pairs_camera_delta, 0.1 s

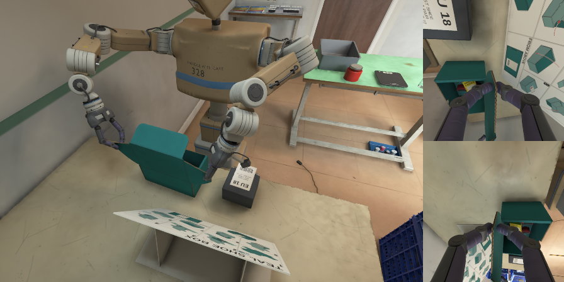R -357 15 766, 30 85 43, 51 -52 69, 3, tips 0 -7 146, 0 13 146. L -13 110 655, -37 67 65, -27 59 -76, 0, tips 0 9 146, 0 -8 147. Base. Camera 735, -3 -71 -70

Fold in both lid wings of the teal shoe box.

R: position x=+7 y=-9 z=+10 rotation rx=+2.4 ry=+13.0 rz=+9.4 grip=-3 thumb thumb_x=+0 thumb_y=+4 thumb_z=-3 index index_x=+0 index_y=-10 index_z=-4 | L: position x=+4 y=-11 z=+11 rotation rx=+2.7 ry=-11.8 rz=-11.3 grip=+1 thumb thumb_x=+0 thumb_y=-12 thumb_z=-7 index index_x=+0 index_y=+19 index_z=-10 | base forward=+0 left=+0 turn_left=+0.0
